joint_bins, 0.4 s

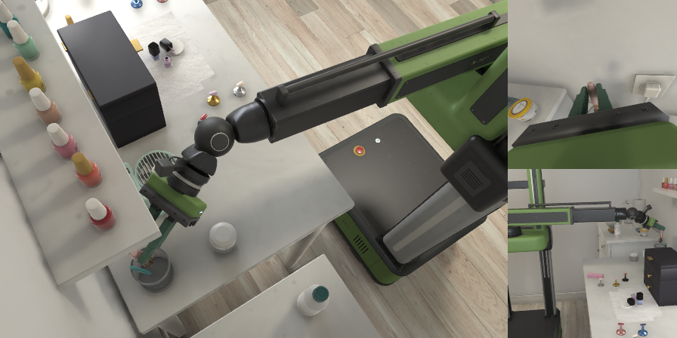R joints -84 228 42 -39 131, 50 954 212, -33 82 -46, 93 37 0, 20. Torso joints 591. Camera -209 923 1005, 34 -28 -90, -53 -85 7

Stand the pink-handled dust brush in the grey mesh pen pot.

128 128 128 128 128 38 119
